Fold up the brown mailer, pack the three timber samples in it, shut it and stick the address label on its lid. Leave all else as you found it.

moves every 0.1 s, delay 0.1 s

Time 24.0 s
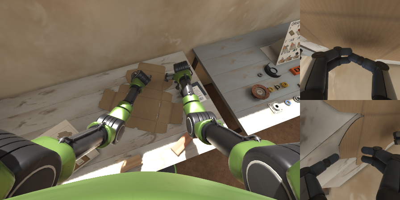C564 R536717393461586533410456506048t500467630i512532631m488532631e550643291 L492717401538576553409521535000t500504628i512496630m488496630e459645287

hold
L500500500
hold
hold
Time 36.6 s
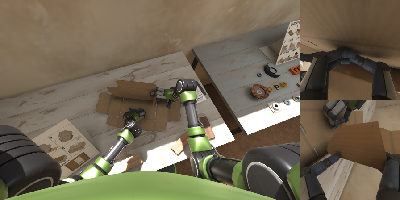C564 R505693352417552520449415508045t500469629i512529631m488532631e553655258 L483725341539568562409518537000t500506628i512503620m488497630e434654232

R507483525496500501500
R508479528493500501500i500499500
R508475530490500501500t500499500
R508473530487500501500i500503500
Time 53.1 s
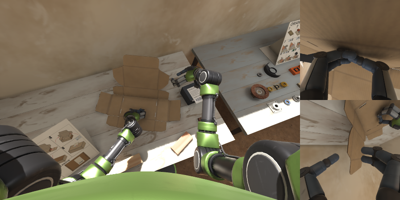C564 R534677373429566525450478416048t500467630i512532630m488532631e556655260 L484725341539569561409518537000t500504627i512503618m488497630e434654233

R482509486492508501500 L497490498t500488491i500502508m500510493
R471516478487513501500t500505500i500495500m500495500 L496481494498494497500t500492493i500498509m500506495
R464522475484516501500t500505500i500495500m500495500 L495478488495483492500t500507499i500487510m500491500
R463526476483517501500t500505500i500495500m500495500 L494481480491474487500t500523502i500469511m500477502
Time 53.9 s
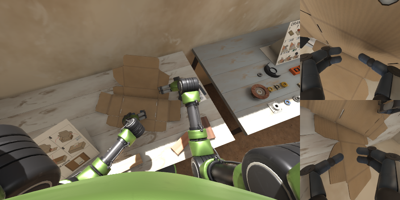C564 R515692361436573526428456446025t500479630i512521630m488521631e553655253 L480717332525572565409540492042t500530629i512470631m488471631e431653230

R464535489483517501500t500505500i500495500m500495500 L493490476486465484500m500497500
R463534490483518501500t500505500i500495500m500495500 L492491475486465484500
R463534491483517501500t500505500i500495500m500495500 L492492475486465484500
R461533493483517501500t500505500i500495500m500495500 L492496475486465484500
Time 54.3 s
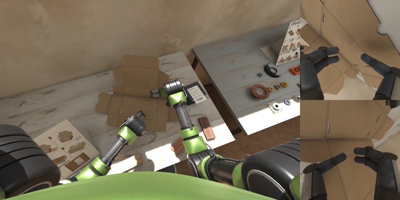C564 R503704357440577524420447471013t500485630i512515630m488515631e551655257 L477714324514578561429551452048t500533629i512468631m488468630e431653229

R461532495483517500500t500505500i500495500m500495500 L492502476486465483500
R460531496485515500500t500505500i500495500m500495500 L491508478486466483500
R460531497488512500500t500505500i500495500m500495500 L491514481486466484500
R464527498t500505500i500495500m500495500 L492515485488469486500
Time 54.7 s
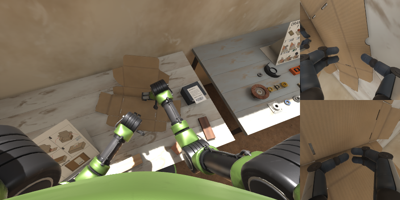C564 R490715356444580520418443496001t500491630i512509630m488509631e545653266 L474716316507585552464551422048t500533629i512468631m488468630e432653227

R471521499496504500500t500504500i500495500m500495500 L495514489490475489500
R481513500t500502499i500499500m500498499 L497509493494484492500
Rt500507496i500495498m500495497
Rt500512491i500491494m500491494 L500502498499497498500
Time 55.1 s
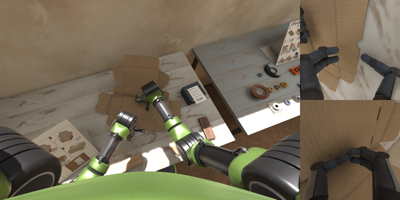C564 R482720356445581519418443501000t500495629i512506630m488505630e541651271 L473720313504589546489546412048t500533629i512468631m488468630e434653226

Rt500514489i500489493m500489493
Rt500507495i500494497m500493497
R500500499t500502499i500498499m500497499
Rt500498502i500501501m500501501
Rt500497502i500502501m500501501
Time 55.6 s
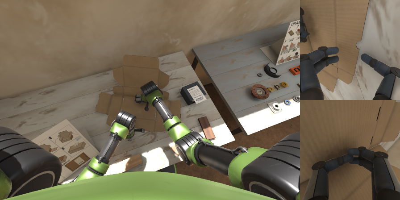C564 R482721356445581519418443501000t500497627i512504629m488503630e540651271 L473720313505589546490546412048t500533629i512468631m488468630e434653226

R500499499
Rt500499500
hold
Ri500499500
R501502499t500501500 L500500500
R500509498498500501500 L500502501
R500518497495500501500 L500504502
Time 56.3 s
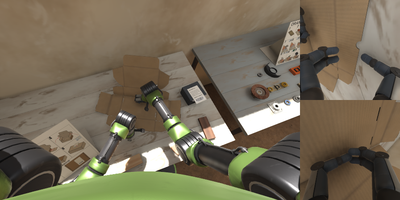C564 R482721356444581519418443501000t500496628i512505630m488504630e540651271 L473720313505589546489546412048t500533629i512468631m488468630e434653226

R500524496493500501500 L500505502
R500525497493500501500 L500506503
R500520497495499501500 L500506503
R500520496496499502500 L500507505
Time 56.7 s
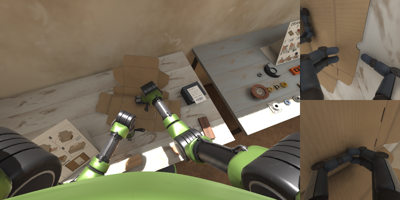C564 R482725357445583515417444505000t500497628i512505630m488505630e538649277 L472722315505589546489546412048t500533629i512468631m488468630e435653229

R499519494t500499501 L500505509
R499518493 L501503513
R499518491t500498501 L502502516
R498517490 L502501515
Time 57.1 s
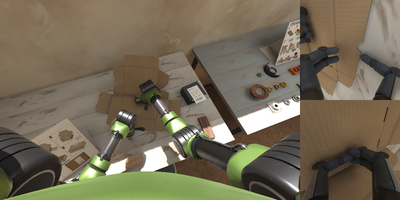C564 R482726357448585513415447505000t500498627i512505631m488505631e537649278 L473723318505589545489546412047t500532629i512468631m488468630e436654231

L501501511500500500500
L501501510t500500502
L501499509t500498502
L501495509t500497502
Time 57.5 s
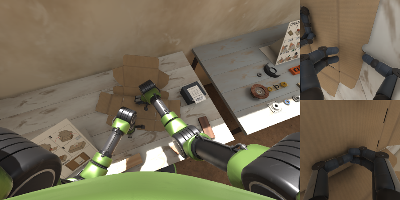C563 R482726357448584512415447504000t500498627i512505631m488505631e537649278 L473722320504590544489544411051t500537629i512468631m488468630e437654233

R499518491 L501492511t500495501
L501488512t500493501
L501485513t500490499
L502482514t500488498
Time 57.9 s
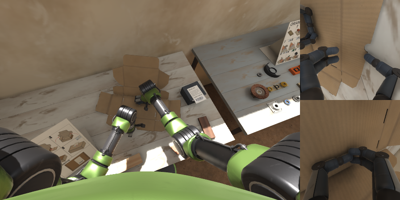C564 R482725356448584512415447504000t500498627i512505631m488505631e537649278 L473719321504590544489544411057t500542632i512468631m488468630e438654234

L502480518t500485497
L503480520t500483496
L503485519t500481495
L504492516t500480494
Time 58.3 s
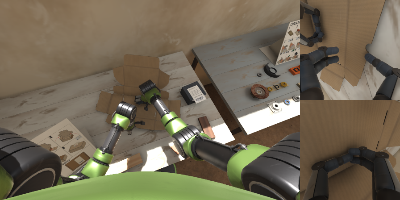C563 R482726357448584512415447503000t500498627i512505631m488505631e537649279 L473713323504590543489543410056t500542632i512468631m488468630e439655237

Lt500479493
L503499510t500479493
L502494500t500480493
Rt500499501m500498499 L501491488t500481495
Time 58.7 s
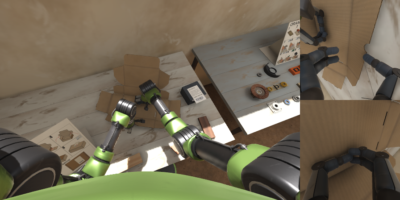C563 R482726357448584512415447503000t500498627i512505631m488505631e537649279 L473712323504590543489543411046t500532627i512468631m488468630e439655237

L499500477
L497514470t500505503
Rm500499500 L497531474t500513505
L498539484t500513505
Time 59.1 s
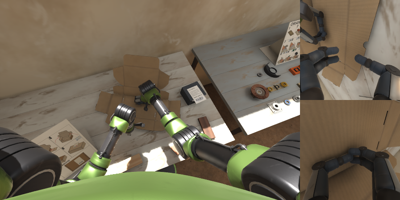C564 R482726356448585512415448504000t500498627i512505631m488505630e537649277 L472713316504589545489545412037t500522626i512468631m488468630e435653228

Rt500502499i500496498m500495498 L499532496
Rt500506497i500493496m500492496 L500520504
Rt500507495i500492495m500492495 L501508507t500502500
R499517491t500510493i500490494m500490494 Lt500501500
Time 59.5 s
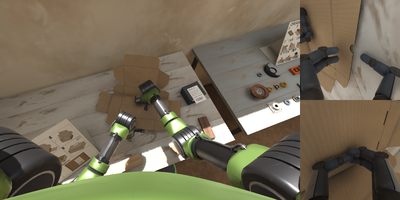C564 R482726356448585512415448504000t500499627i512504630m488503630e537649277 L472723314505589545489546412046t500532629i512468631m488468630e435653228

Rt500507495i500492495m500492495
Rt500505497i500494497m500494497 Lt500502501
Rt500502499i500496498m500497498
Rt500500501i500498500m500498500
R498517492m500498499 L499501504t500503501
R499516493 L499501509
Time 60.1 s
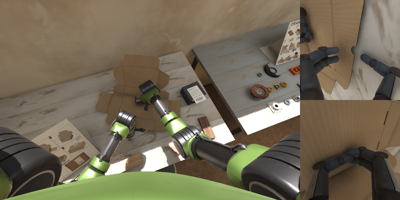C564 R482726356448585512415447504000t500499627i512504630m488504631e537649277 L472723315505589545489545412046t500532629i512468631m488468630e435653229

R499515494 L499501515500501500500
R499514495 L499501518
R499514496 L499499519501501497500t500502502
R499513497 L499497518502501492500
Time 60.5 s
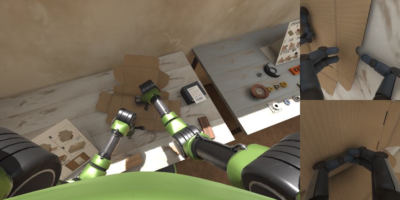C564 R482725356448584512415447504000t500499628i512504630m488504631e537649278 L472723319505589545489545412048t500533629i512468631m488468630e437654232

R499512498 L499492517503500486500t500502502
L498486514504500481500
L498480512505499477500
L497477512505498475500t500498499
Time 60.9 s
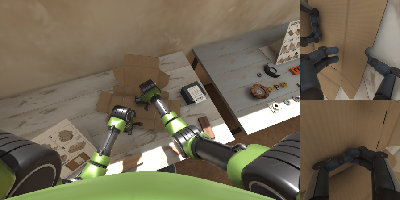C564 R482725356447584512416447505000t500499628i512504631m488504631e537649278 L472719324522585548498550413051t500537631i512468631m488468630e440654230

L498478515505497475500
Rt500496502i500500499m500500499 L498481517504497475500t500496498
L496483521505497479500t500494498
L493484525506496485500t500493498
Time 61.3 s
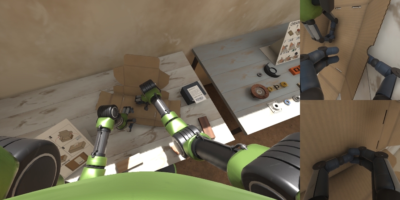C564 R482725356447584512416446505000t500498628i512505631m488504631e537649278 L472713328541574553513552416052t500538631i512468631m488468630e444654229

Rt500498501i500498499m500498499 L491487529508496492500t500493497
Rt500499500i500497499 L489491532509495496500t500492497
L488497534509495498500t500492497
L487502534509494499500t500492498
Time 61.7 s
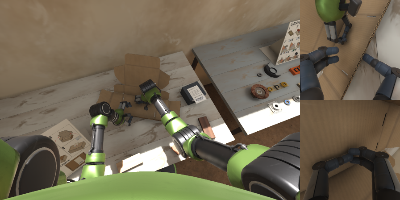C564 R482725357447584512416446505000t500498628i512505631m488504631e537648278 L469708337546565561523558422049t500535629i512468631m488468630e446654232

L488506530508494500500
Rt500498501i500498499 L490508523507495500500
Rt500497502i500499500m500499500 L494507515505497500500t500497500
hold
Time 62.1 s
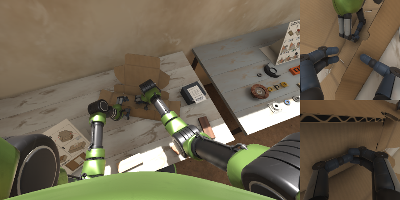C564 R482725357447584512416446505000t500498628i512504631m488504631e537648278 L465710346543558569528564429044t500529628i512468631m488468630e446655236

L500503504t500500501
R501513495i500500499m500500499 Lt500501501
Rt500497501 Lt500502502
Lt500502502
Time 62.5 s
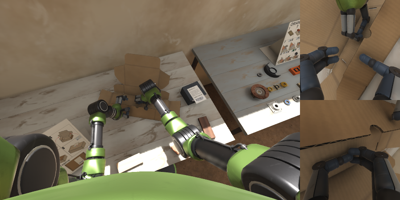C564 R482725357447584512416446505000t500498628i512505631m488505631e537648278 L465710347542557570529565430044t500530628i512468631m488468630e446655236

Lt500503502
hold
Ri500499499 Lt500504501
Ri500499500m500499500 Lt500504501
